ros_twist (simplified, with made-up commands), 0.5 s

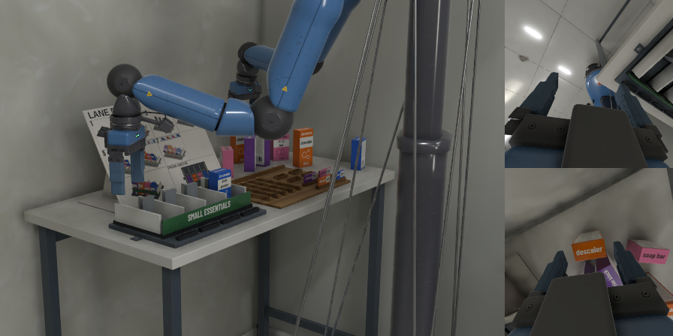R 508 -625 146, 18 -15 -97, -62 -78 0, 76. L 495 327 175, 0 0 -100, 0 -100 0, 94. Base. Camera -195 1865 640, 25 -94 -25, -97 -26 0

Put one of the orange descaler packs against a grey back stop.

right_twist: {linear: {x: 0.002, y: -0.001, z: -0.051}, angular: {x: 0.00, y: 0.00, z: 0.00}}
right_gripper: {position: 0.076}
left_twist: {linear: {x: 0.000, y: 0.000, z: 0.000}, angular: {x: 0.00, y: 0.00, z: 0.00}}
left_gripper: {position: 0.094}
cmd_vel: {linear: {x: 0.000, y: 0.000}, angular: {z: 0.000}}
